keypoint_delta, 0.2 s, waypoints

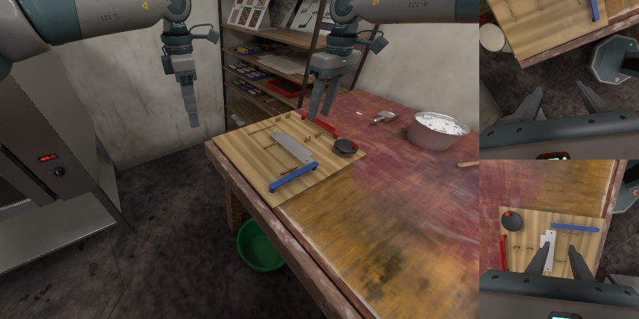R 239 282 519, 0 100 0, -87 0 -50, 47. L -141 277 504, 0 100 1, 33 0 -94, 84. Base. Head 0 42. Camera 516, 0 67 74, 100 0 0

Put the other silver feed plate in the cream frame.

R494530536525501515476501484 L500500501 B500500500 E499500
